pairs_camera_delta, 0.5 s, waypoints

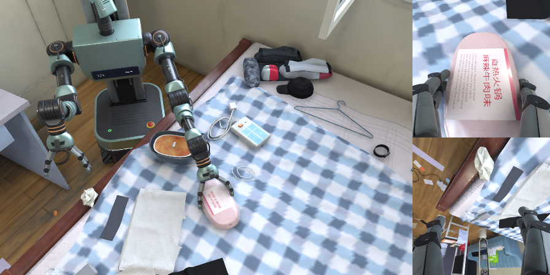R -507 119 1294, 10 92 37, 98 -15 10, 126, tips 0 -75 146, 12 74 147, -12 74 147. L 43 250 1452, 34 93 15, -92 36 -17, 124, tips 0 75 145, 12 -62 146, -12 -69 148. Camera 1309, -1 -63 -78

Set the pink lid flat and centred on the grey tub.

R: position x=+0 y=-6 z=-7 | L: position x=+1 y=-5 z=-6 rotation rx=+0.2 ry=+0.2 rz=-0.2 grip=-15 thumb thumb_x=+0 thumb_y=-15 thumb_z=+5 index index_x=+0 index_y=+18 index_z=+3 middle middle_x=+0 middle_y=+8 middle_z=+3
